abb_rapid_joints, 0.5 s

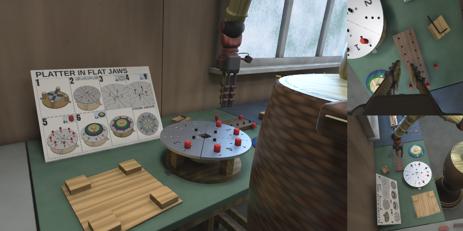R joints 17 45 14 89 1 33 -97, 626 -184 967, -2 1 -100, 98 -20 -2, 28. Torso joints 409. Camera -98 412 1202, 85 -43 -32, -44 -90 3
MoveAbsJ [17.5,44.9,14.0,89.4,0.8,32.7,-96.8], vmax, fine, tool0;
g_MoveTo 28.3;
Set_torso [408.7];

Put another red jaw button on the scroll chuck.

MoveAbsJ [19.3,61.1,6.8,66.3,0.0,46.1,-92.5], vmax, fine, tool0;
